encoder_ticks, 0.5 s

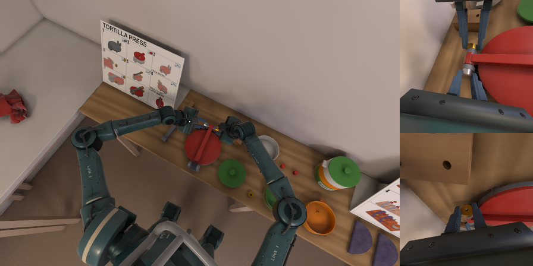R joints 93 7 -97 61 -73 57 132, 590 80 40, 17 48 -86, -97 -8 -23, 25. L joints 89 53 -95 95 97 -39 -56, 582 163 38, 46 -55 -70, -86 -8 -50, 21. Torso joints 306. Base. Camera 217 4 923, 33 16 -93, 47 -88 2
3111,2129,947,2740,1212,2698,3548,25,3057,2648,969,3131,3152,1600,1410,21,306,0,0,2048

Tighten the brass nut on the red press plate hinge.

3093,2062,981,2575,1296,2827,3475,0,3057,2648,970,3130,3154,1599,1408,0,306,0,0,2048
